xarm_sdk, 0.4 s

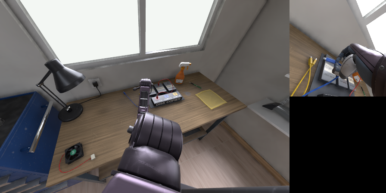R 218 -667 119, -5 -31 -95, 34 -90 27, 0, tips 14 28 91, 16 41 91, 6 38 53, -8 35 47, -18 35 43. Base. Head -75 46. Camera 70 -81 634, 18 -67 -72, -97 -25 0
arm.set_servo_cartesian([218.2, -666.6, 119.2, 163.9, 8.6, 18.1])
arm.set_gripper_position(0)
arm.move_thumb(14.5, 27.6, 90.6)
arm.move_index(16.5, 40.9, 91.2)
arm.move_middle(5.8, 37.8, 52.9)
arm.move_ring(-8.1, 35.3, 47.4)
arm.move_little(-18.3, 34.9, 42.7)
base.move(0.0, 0.0, 0.0)
head.move(-75.3, 45.9)

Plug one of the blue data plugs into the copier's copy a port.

arm.set_servo_cartesian([208.8, -648.8, 120.9, 163.4, 10.9, 21.0])
arm.move_thumb(15.7, 38.9, 85.5)
arm.move_index(18.3, 31.2, 84.8)
arm.move_middle(5.8, 37.8, 52.8)
arm.move_ring(-8.2, 34.7, 47.7)
arm.move_little(-17.8, 34.2, 43.5)
